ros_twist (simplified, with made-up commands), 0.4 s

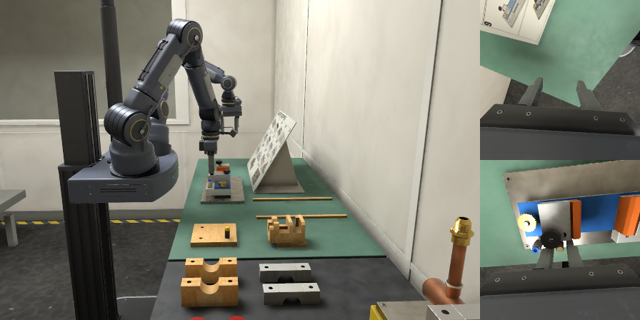R 306 58 67, 0 0 -100, -1 -100 0, 22. L 382 387 161, 1 0 -100, -93 -38 0, 60. Base. Camera 358 -1364 449, 4 97 -24, 100 -4 0

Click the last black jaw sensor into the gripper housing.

right_twist: {linear: {x: 0.001, y: -0.002, z: 0.047}, angular: {x: 0.00, y: 0.00, z: 0.00}}
right_gripper: {position: 0.022}
left_twist: {linear: {x: 0.000, y: 0.000, z: 0.000}, angular: {x: 0.00, y: 0.00, z: 0.00}}
left_gripper: {position: 0.060}
cmd_vel: {linear: {x: 0.000, y: 0.000}, angular: {z: 0.000}}
